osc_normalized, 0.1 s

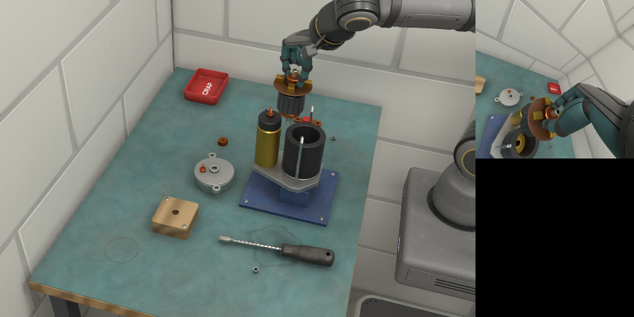R 441 67 308, 0 0 -100, 76 -65 0, 11, tips 13 23 104, 13 56 105, 5 38 53. Base. Camera 320 977 901, 18 -73 -66, -96 -27 4

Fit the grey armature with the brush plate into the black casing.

[-0.049, -0.034, -0.042, -0.001, -0.002, -0.029, 1.00, 0.000, 0.000, 0.000, 0.000, 0.000, 0.000, 0.000, 0.000, 0.000, 0.000, 0.000, 0.000]
